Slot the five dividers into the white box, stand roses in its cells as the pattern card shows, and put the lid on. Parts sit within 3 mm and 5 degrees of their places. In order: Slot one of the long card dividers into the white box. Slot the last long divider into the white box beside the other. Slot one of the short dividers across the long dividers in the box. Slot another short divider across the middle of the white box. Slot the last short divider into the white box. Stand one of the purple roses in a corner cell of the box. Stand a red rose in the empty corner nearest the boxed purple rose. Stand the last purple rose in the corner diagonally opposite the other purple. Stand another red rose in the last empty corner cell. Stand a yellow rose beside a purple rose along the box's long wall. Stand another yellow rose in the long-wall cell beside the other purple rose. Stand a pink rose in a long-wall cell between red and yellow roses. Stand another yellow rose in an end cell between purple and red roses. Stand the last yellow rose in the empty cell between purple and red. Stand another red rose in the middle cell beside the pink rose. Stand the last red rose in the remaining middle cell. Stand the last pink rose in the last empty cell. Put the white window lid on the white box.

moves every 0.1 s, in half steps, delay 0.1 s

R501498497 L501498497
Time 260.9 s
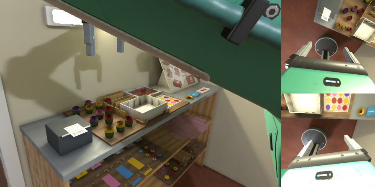C519 R562531455500600500549500587110e653493472 L479514372499600500549500587110e464471281

B501496495
B505487484
B510475469
B514463455
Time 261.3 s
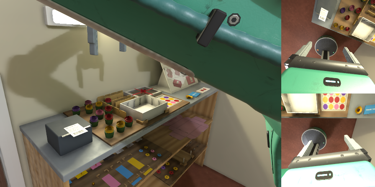C519 R570531461500600500553500585110e661493475 L482513383500600501554500584110e464471294

B516454443
B518448436
B519444432
B518445432
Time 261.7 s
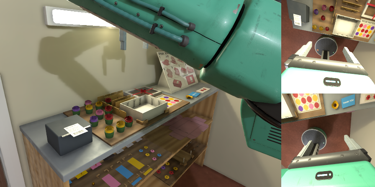C519 R604532490500600500568500573110e696494484 L503514430500600500569500573110e467471344

B517449436
B515455444
B513464455
B509476469
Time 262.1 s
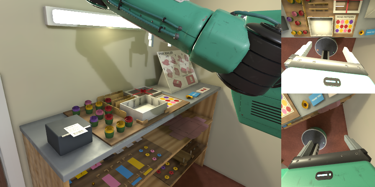C519 R639532508499600500580501560110e728493486 L529514466499600500580501560110e479471388

B504489485
hold
hold
hold
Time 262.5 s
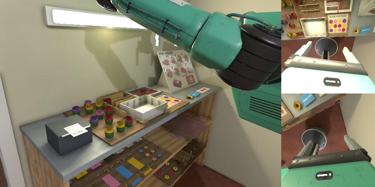C519 R643531508500600500581500558110e733493486 L532513469500600500582500558110e481471393

hold
hold
hold
hold
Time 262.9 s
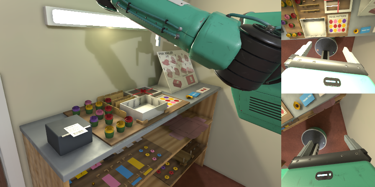C519 R644532510499600500582501558110e733493486 L533514471499600500582501558110e481471394

L487510490500498500460
L477524486500498500460
L460544475500496500460
L446560468500494500460
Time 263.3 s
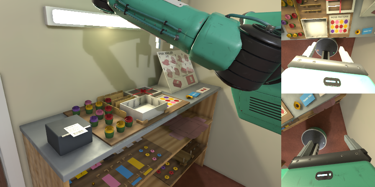C519 R644531509499600500582501558110e733493486 L528519468499600500581501559070e477475390

L437568463502492499460
L434572460502492499463
R501498497 L434572460500492500500e468536448
L435572462500492500500
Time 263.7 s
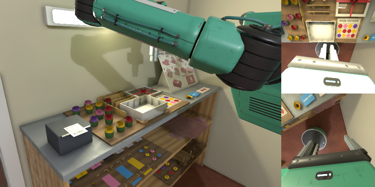C519 R644531509499600500582500558110e733494486 L513536460500600500577500564012e469484378

L435570464500492500500
L435572462500492500500
L435572462500492500500
L435572462500492500500
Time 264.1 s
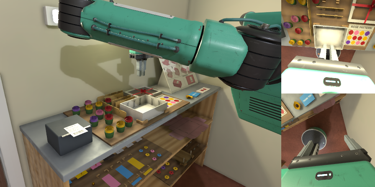C519 R644531509499600500582501558110e733494486 L497554451500600500572500569012e463493366

L435572462500492500500
L435570462500492500500e489530453
L437568463500492500500e492528460
L441564468500492500500e494526464
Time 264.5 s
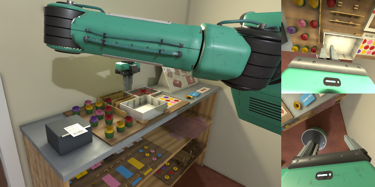C519 R644531509499600500582500558110e733493486 L484568444500600500568500573012e460501355

L455550475500494500500
L472530483501496502500
L488512492
L498502496
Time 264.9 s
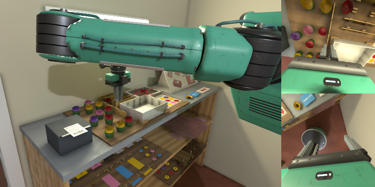C519 R644531509500600500582500558110e733494486 L477576441500600500566500575012e460504351

L501498497
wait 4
L502496499
hold
L501498497
